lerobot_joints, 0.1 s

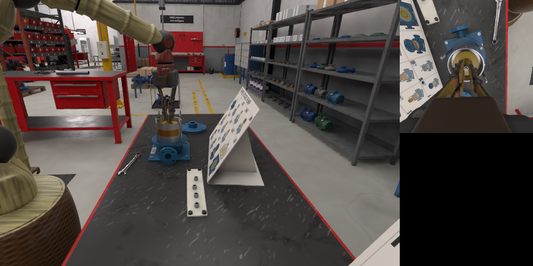R joints -27 4 23 87 2 64 131, 529 276 175, 2 5 -100, -97 26 -1, 11. Torso joints 48. Camera 552 -614 435, 11 93 -36, 99 -12 1
{"j1.pos": -27.2, "j2.pos": 3.6, "j3.pos": 23.0, "j4.pos": 86.7, "j5.pos": 2.4, "j6.pos": 63.9, "j7.pos": 131.1, "grip.pos": 8, "t1.pos": 48.0}

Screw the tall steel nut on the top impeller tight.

{"j1.pos": -26.9, "j2.pos": 3.5, "j3.pos": 22.9, "j4.pos": 87.0, "j5.pos": 0.3, "j6.pos": 65.5, "j7.pos": 133.2, "grip.pos": 0, "t1.pos": 48.1}
